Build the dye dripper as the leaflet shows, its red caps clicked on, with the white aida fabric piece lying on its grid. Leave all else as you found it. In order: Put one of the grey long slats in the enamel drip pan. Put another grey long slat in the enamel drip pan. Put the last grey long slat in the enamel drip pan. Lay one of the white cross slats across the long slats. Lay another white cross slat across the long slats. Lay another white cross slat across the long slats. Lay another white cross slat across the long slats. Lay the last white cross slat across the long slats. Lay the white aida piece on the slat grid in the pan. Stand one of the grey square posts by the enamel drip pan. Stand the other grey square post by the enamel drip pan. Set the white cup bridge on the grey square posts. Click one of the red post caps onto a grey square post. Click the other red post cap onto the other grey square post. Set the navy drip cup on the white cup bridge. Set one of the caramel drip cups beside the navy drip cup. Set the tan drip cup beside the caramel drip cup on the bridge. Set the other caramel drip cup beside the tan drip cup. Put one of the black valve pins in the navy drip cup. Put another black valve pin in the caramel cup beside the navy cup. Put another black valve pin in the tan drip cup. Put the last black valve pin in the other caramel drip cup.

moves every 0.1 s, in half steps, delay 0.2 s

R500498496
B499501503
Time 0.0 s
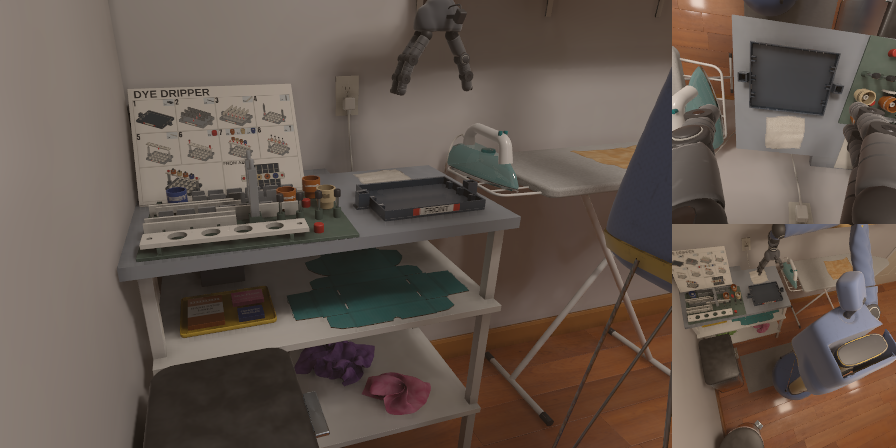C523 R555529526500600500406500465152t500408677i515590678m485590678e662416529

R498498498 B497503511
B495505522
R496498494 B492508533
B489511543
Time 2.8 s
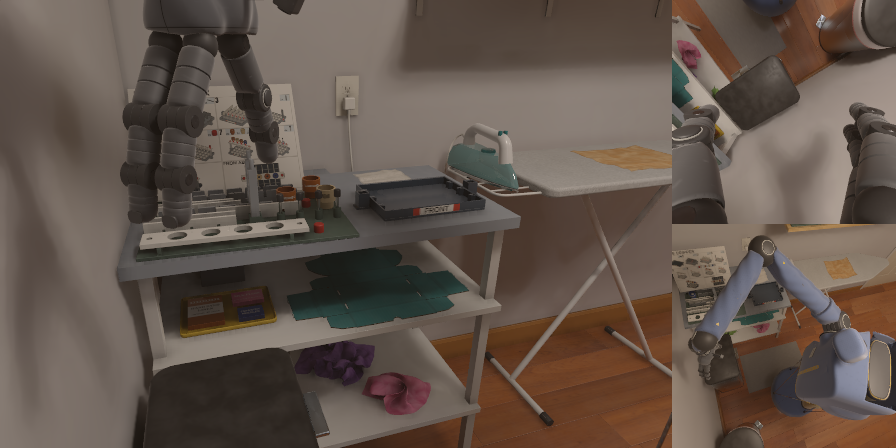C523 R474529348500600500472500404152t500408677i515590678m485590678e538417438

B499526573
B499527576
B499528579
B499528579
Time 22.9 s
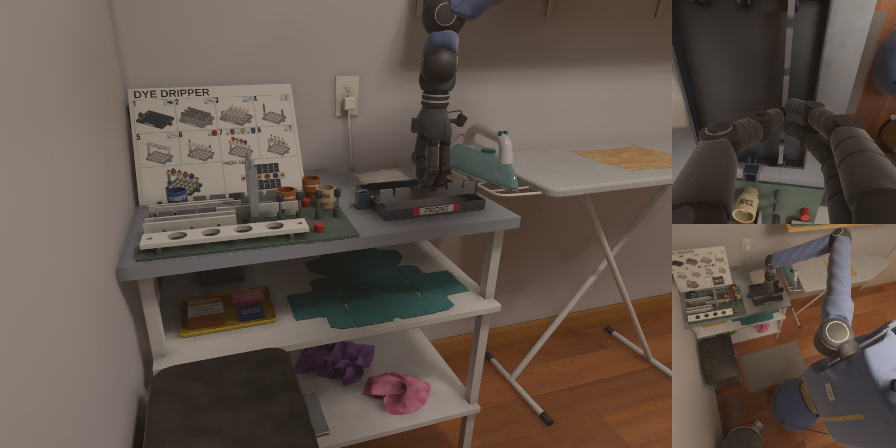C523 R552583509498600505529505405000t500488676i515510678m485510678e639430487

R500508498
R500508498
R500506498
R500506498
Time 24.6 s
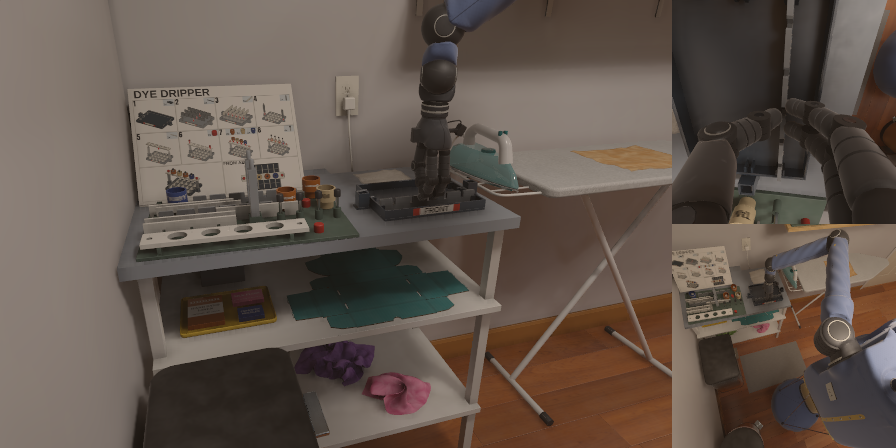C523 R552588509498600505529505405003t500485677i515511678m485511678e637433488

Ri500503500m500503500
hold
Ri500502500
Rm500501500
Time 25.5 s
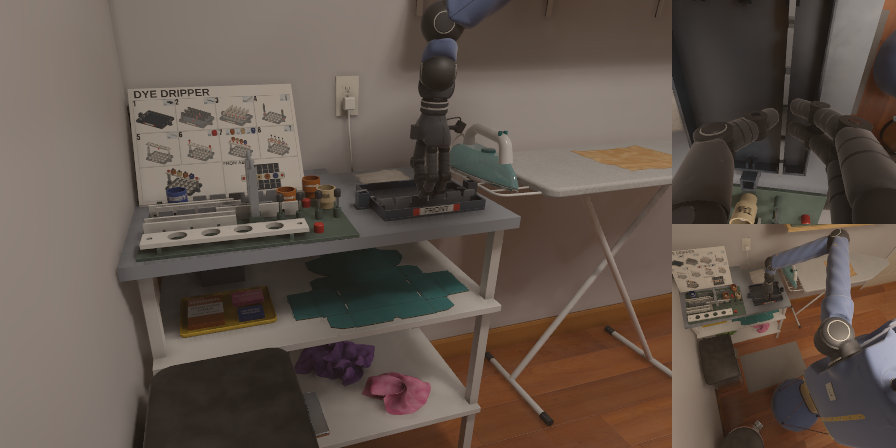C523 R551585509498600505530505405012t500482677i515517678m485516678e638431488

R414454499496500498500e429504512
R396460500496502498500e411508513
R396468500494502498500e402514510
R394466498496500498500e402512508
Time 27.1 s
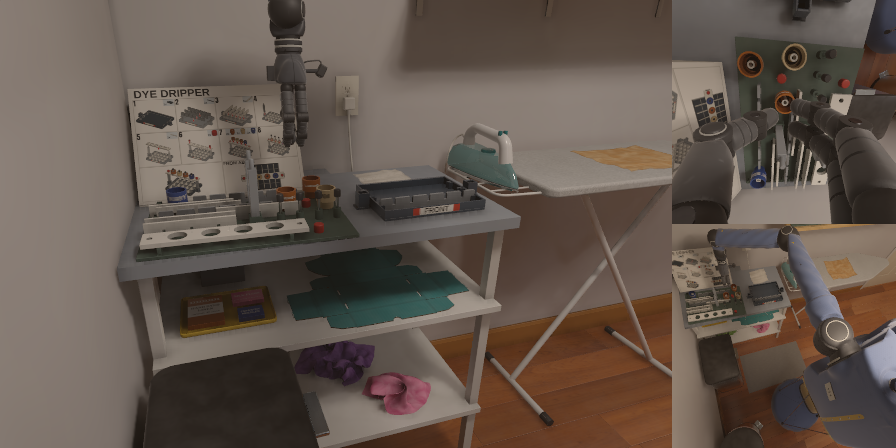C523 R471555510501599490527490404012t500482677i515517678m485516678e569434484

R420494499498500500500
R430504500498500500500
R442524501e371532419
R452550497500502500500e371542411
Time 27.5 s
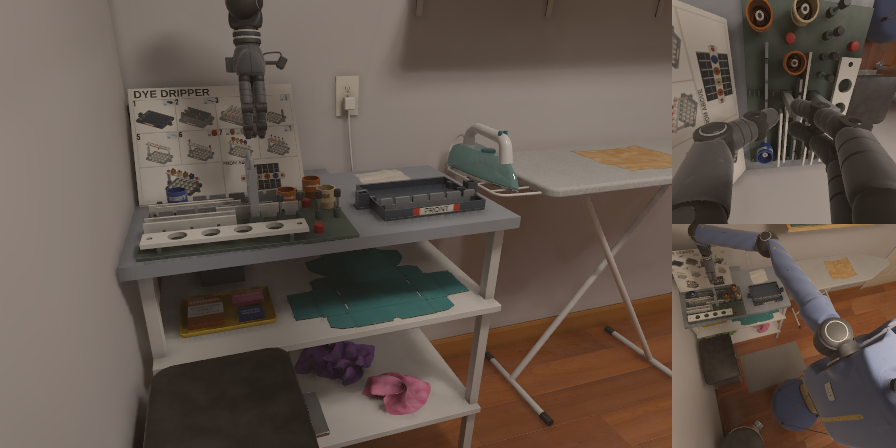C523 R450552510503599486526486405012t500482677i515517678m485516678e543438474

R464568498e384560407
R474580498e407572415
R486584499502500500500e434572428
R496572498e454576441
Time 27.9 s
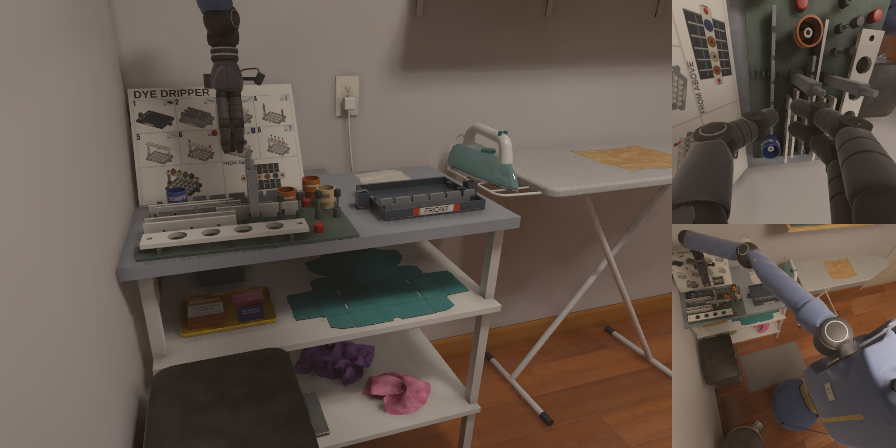C523 R438562511503599484525484405012t500482677i515517678m485516678e520445458

R500554498e471574454
R504540498e484560467
R506524496e491544477
hold
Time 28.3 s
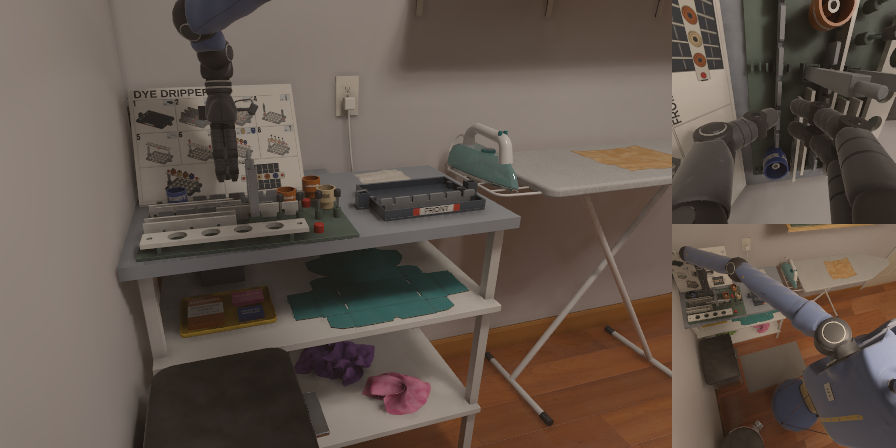C523 R434579511504599484525483405012t500482677i515517678m485516678e511457447

R510498497500500502500
hold
hold
R512502495
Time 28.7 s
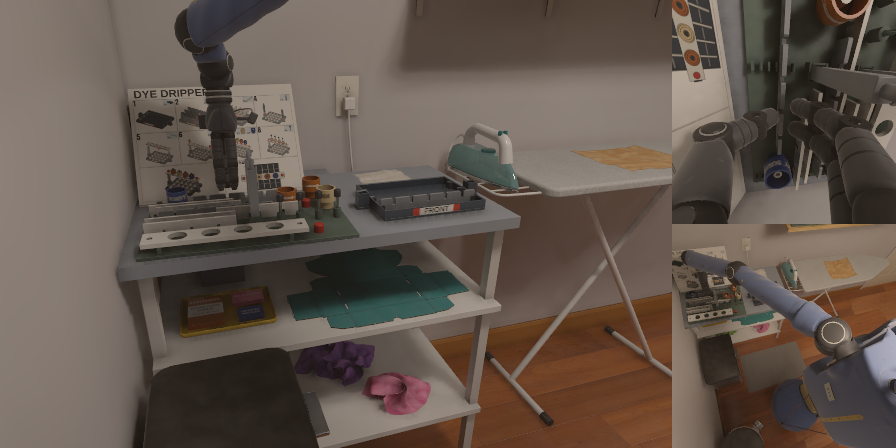C523 R434583511504599484526483405012t500482677i515517678m485516678e510460446

R516510495
R516512495500500502500
R512508495
R510510495
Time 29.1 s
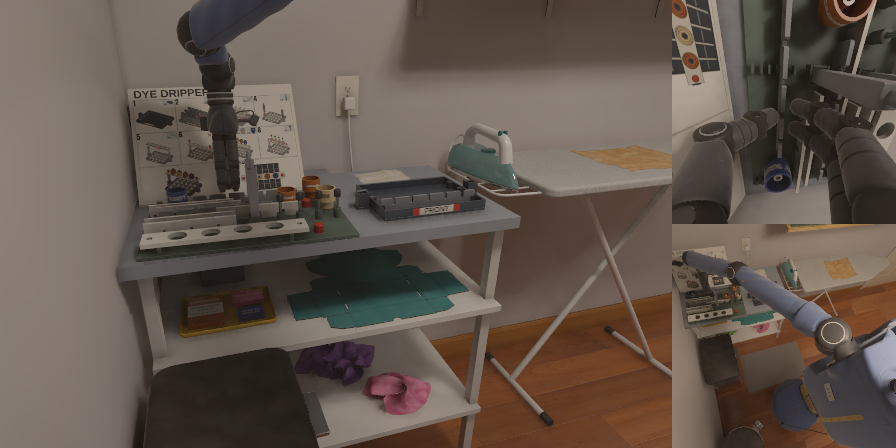C523 R434584511504599484526483405012t500482677i515517678m485516678e511461446

R508514494
R508510494
R508502496
R508496496
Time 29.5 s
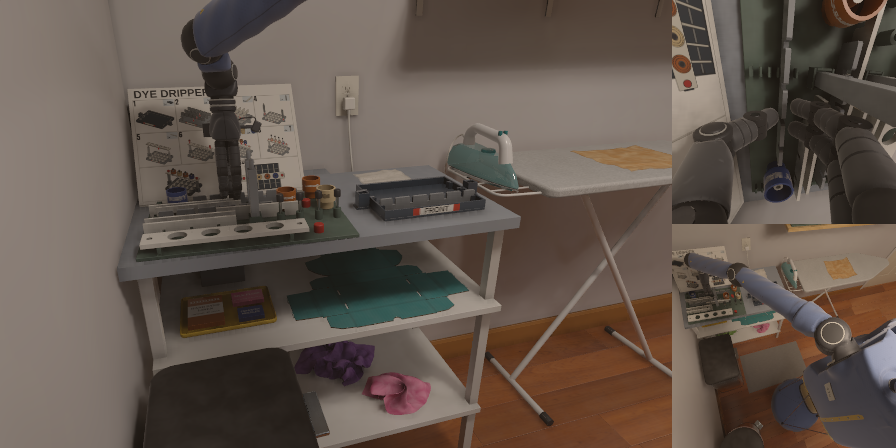C523 R435588511503599484526483405012t500482677i515517678m485516678e511463446

hold
hold
Rt500505500i500495500m500495500
hold
Rt500505500i500495500m500495500
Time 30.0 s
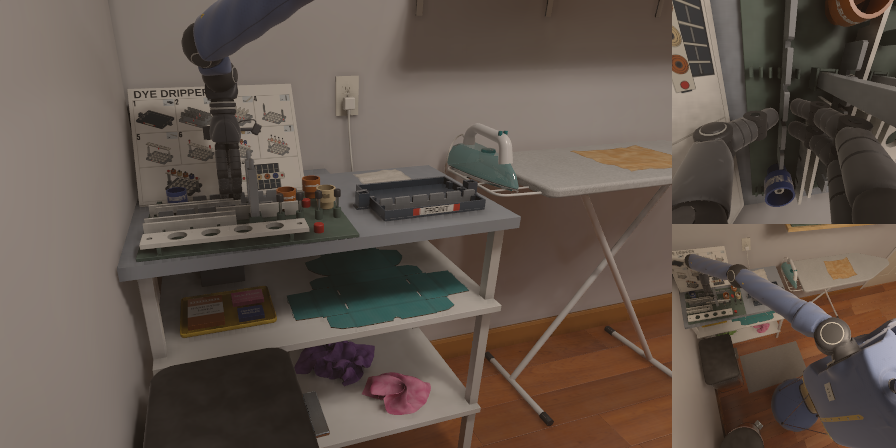C523 R435589511503599484526483405012t500482677i515517678m485516678e511464446

Rt500505500i500494500m500495500
Rt500500499i500494500m500499500
Rt500508496i500494497m500494497
Rt500516492i500489494m500488494
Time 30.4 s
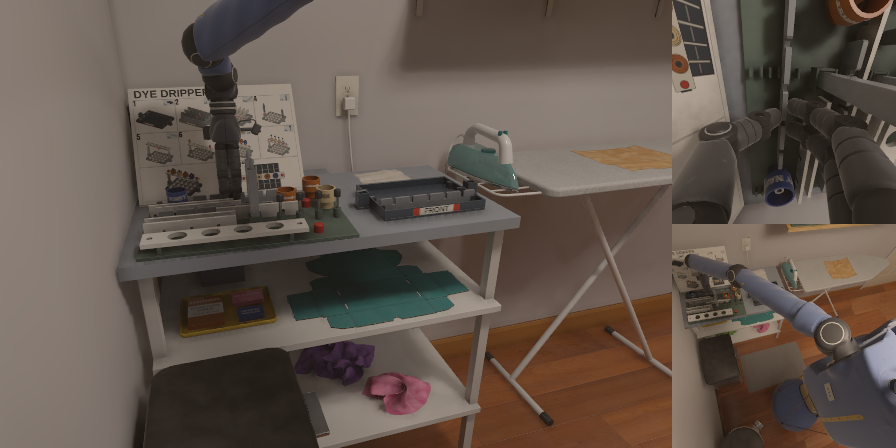C523 R435589511503599484526483405003t500486677i515512679m485512678e511464446

Rt500523489i500485492m500484493
hold
Ri500484493
R508488494m500484493
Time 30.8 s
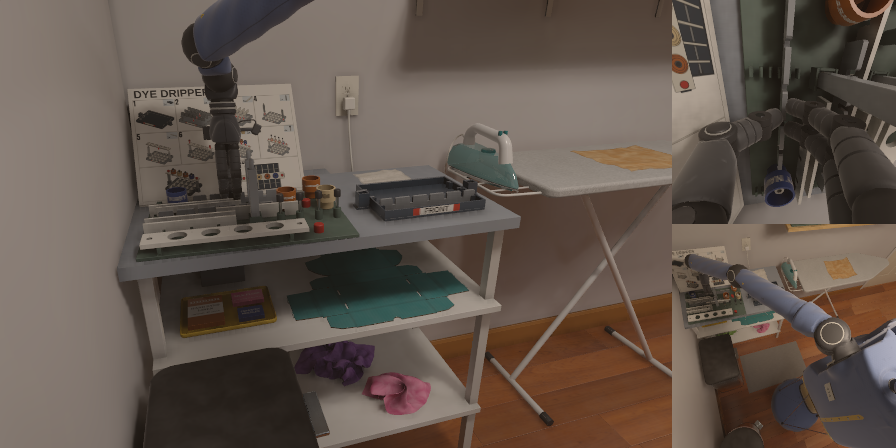C523 R435589511503599484526483405000t500488676i515510678m485510677e511464446

R510478493t500520490
R510462495
R512446497
R516428495e505470510
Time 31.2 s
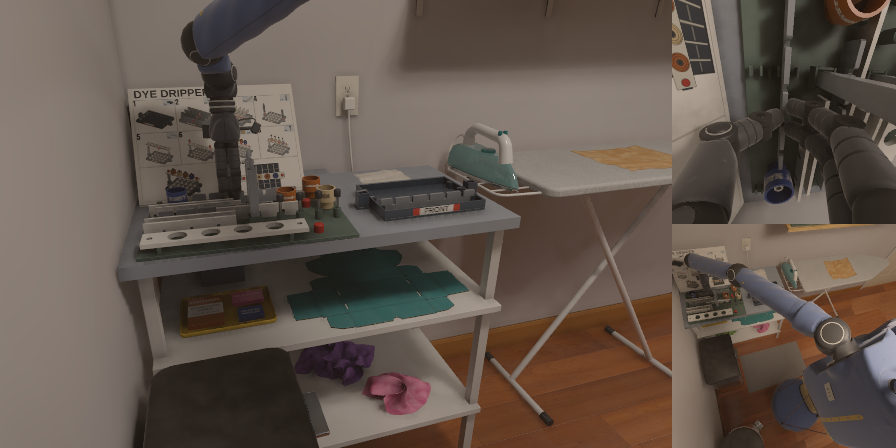C523 R435588511503599484526483405000t500488676i515510678m485511678e511462446

R522412495e509464516
R528404494500502500500e517464523
R534402494e524468527
R546410495e536470532
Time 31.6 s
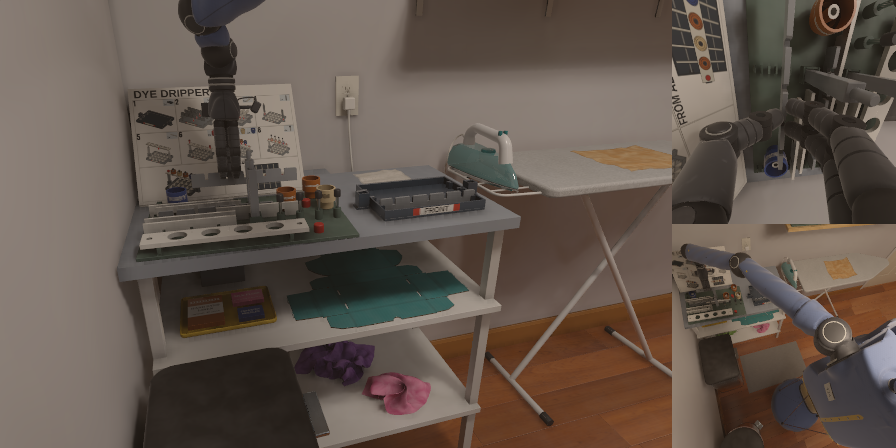C523 R436573512503599484526484405000t500488676i515510678m485510678e516450454

R560430497
R572446500500498498500
R586466503
R598484504500500498500
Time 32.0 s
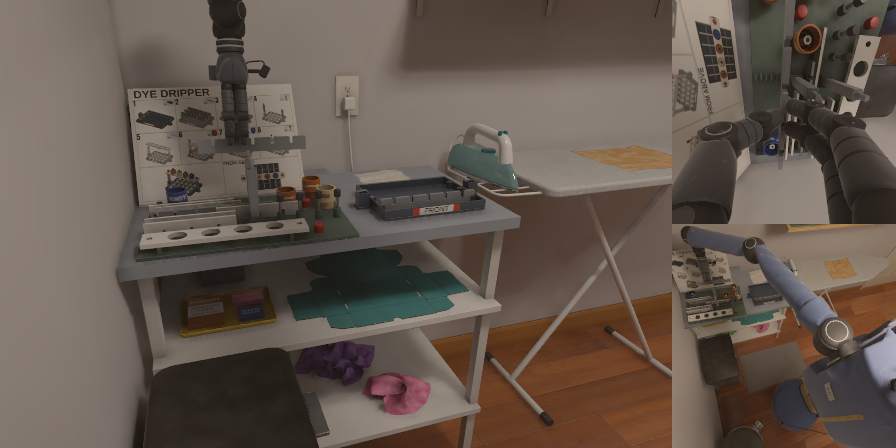C523 R443555512502599485526485404000t500488676i515510678m485510678e533439468

R607496506500500498500
R609502506
R609512506500498500500e588500533
R605522506e582504525
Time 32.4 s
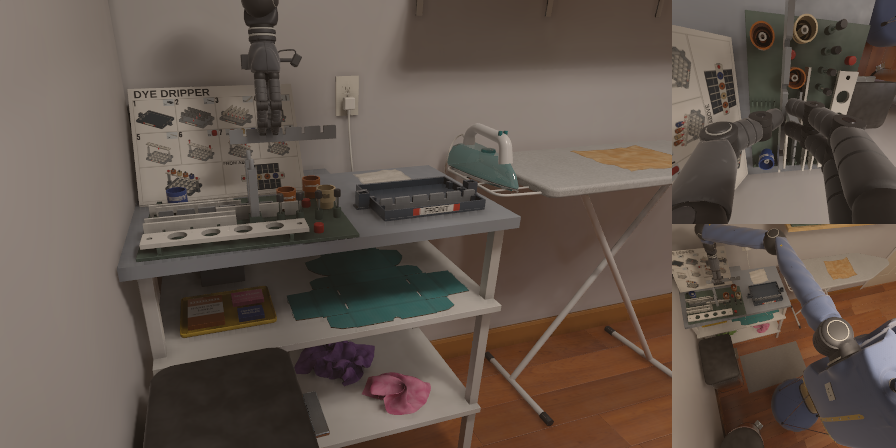C523 R462550513502599487527487404000t500488676i515510678m485510678e558436481

R601530506500500500500
R601534506
R603534506500498500500
R603532508502498500500e571502510
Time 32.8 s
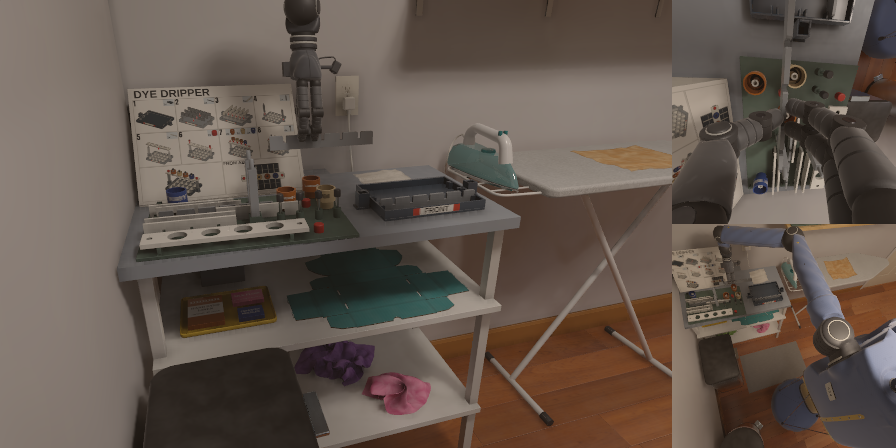C523 R484555515502599489527488405000t500488676i515510678m485510678e580435487

R601532506e567506510
R599534506e562504504
R601534508500500500500
R599532506502498500500
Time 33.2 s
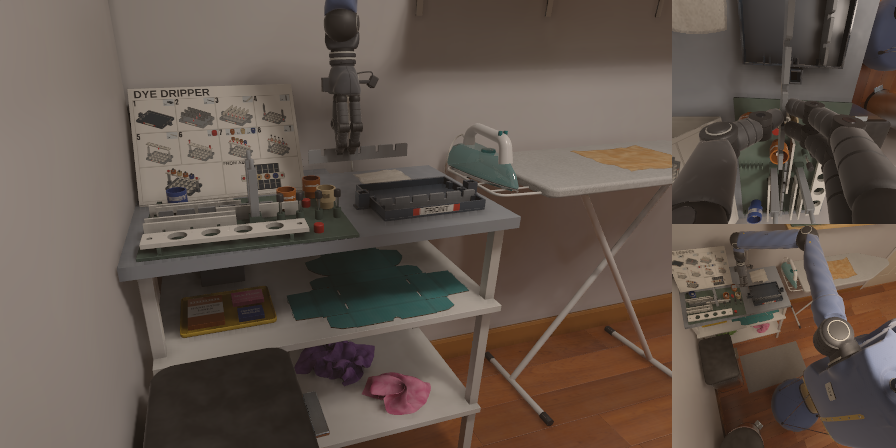C523 R506564517502599490528490405000t500488676i515510678m485510678e599434490

R594532505e556504501
R588536505502500500500e552514497
R572536504e536514498
R554534501
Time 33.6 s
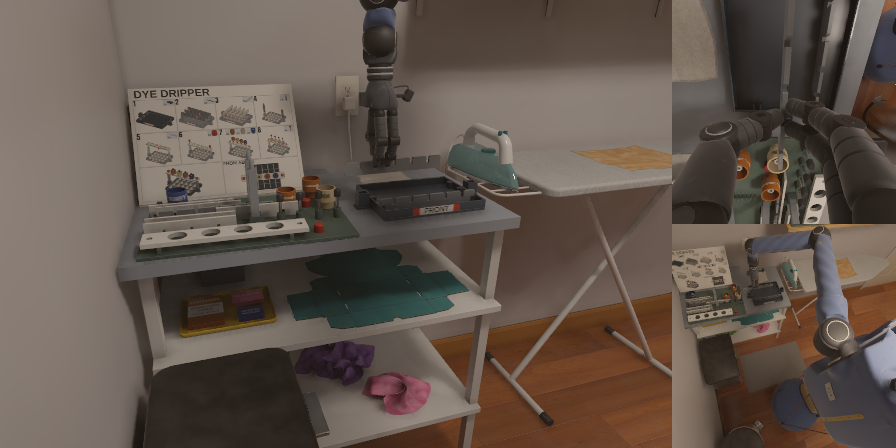C523 R527572519503600491529491405000t500488676i515510678m485510678e616433490

R534528502
R518520499
R508510498
hold
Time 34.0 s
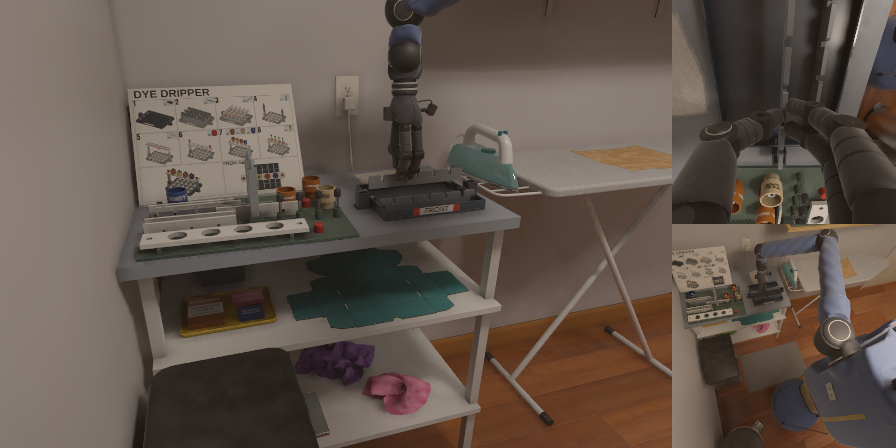C523 R539580520502600491529491405000t500488676i515510678m485510678e623435490

hold
hold
R500498498
R500500498
R500504498500498500500
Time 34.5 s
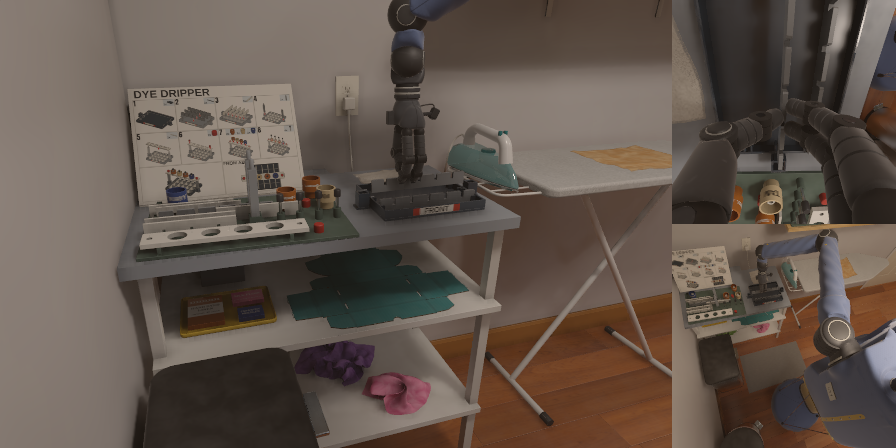C523 R541581520502600492529491405000t500488676i515510678m485510678e624435490

R502504498500498502500
R502504498
R502506498
R500506498
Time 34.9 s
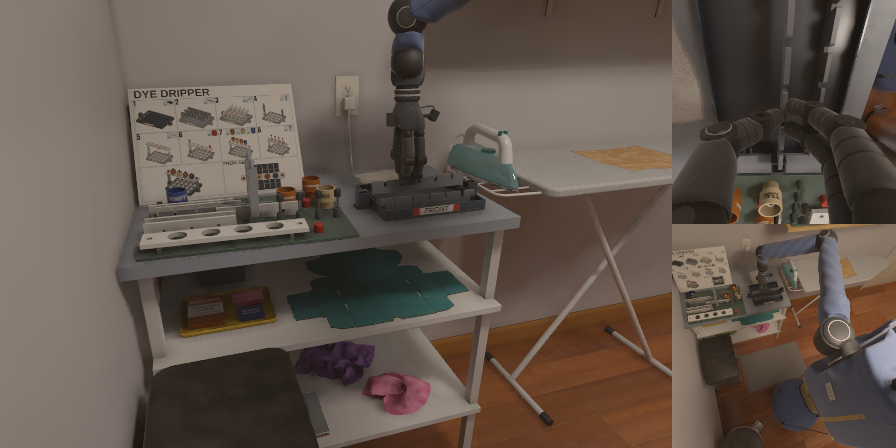C523 R541583520502600491530491405000t500488676i515510678m485510678e624436490

R500506498
R500508496
R500508496
R500506498
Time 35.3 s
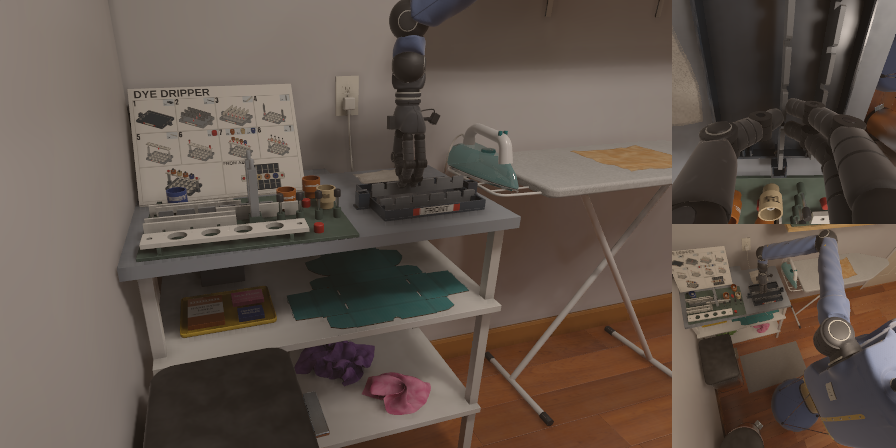C523 R541585521502600491530491405000t500488676i515510678m485510678e623436490

R500506498e484516501
R500508496
R500508498
R500506498
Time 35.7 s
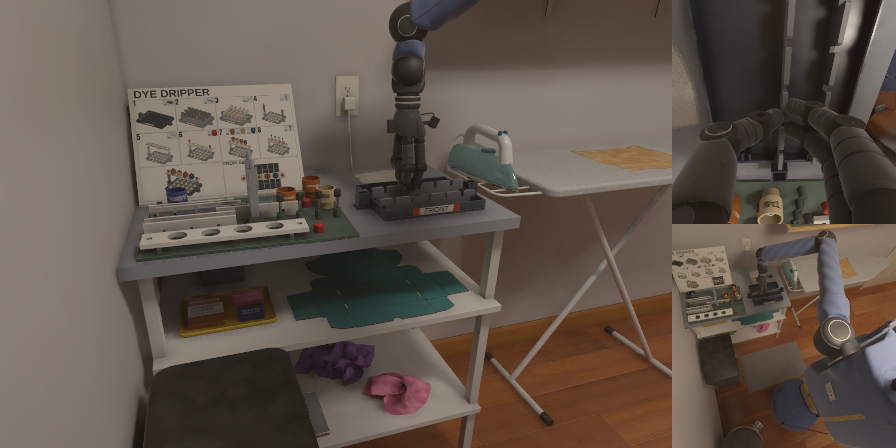C523 R541587520502600491530491405000t500488676i515510678m485510678e622438490

hold
hold
hold
hold
